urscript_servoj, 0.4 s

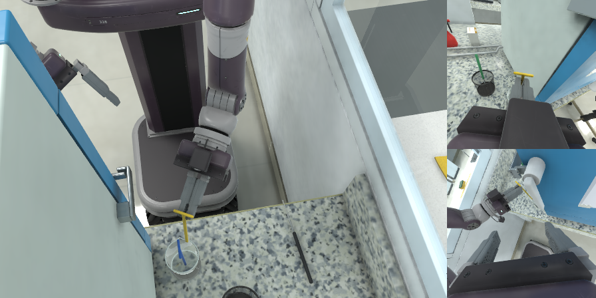R joints 17 1 35 131 95 40 49, 360 -129 342, 40 55 -73, 49 -80 -33, 94. L joints -16 21 83 66 -15 -60 3, 514 8 231, 81 -47 -35, -50 -87 1, 5. Torso joints 872. Camera 761 32 964, -44 8 -89, 17 98 0
servoj([0.2881, 0.0160, 0.6109, 2.2860, 1.6605, 0.7003, 0.8466]) # right
rq_move(0) # right
servoj([-0.2764, 0.3714, 1.4423, 1.1601, -0.2632, -1.0505, 0.0518]) # left
rq_move(241) # left
set_torso([0.872])

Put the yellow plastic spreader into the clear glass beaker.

servoj([-0.2909, 0.6067, 1.4076, 0.9894, -0.2438, -1.0779, 0.0403]) # left
rq_move(255) # left
